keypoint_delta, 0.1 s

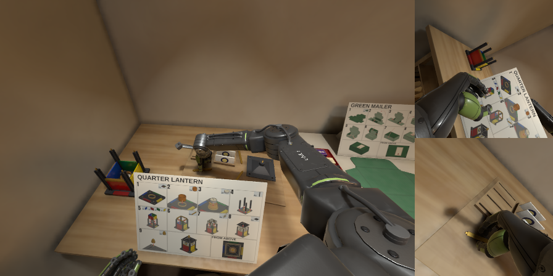R -34 651 502, -2 96 -28, 6 28 96, 18, tips 14 30 124, 24 63 125, 6 63 125, -10 40 67, -21 39 60. L -203 529 95, 62 -8 78, 75 -26 -61, 26, tips 15 -27 124, 21 -67 125, 4 -67 126, -12 -68 122, -27 -70 109. Base. Camera 680, 0 66 75, 100 0 0

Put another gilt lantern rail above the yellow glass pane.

R501488499500500496500502505t500500500i500500500m500499499r500500500l501500500 L500500500497501503503499497t500500500i500500500m500500500r500501500l500500500 B500500500
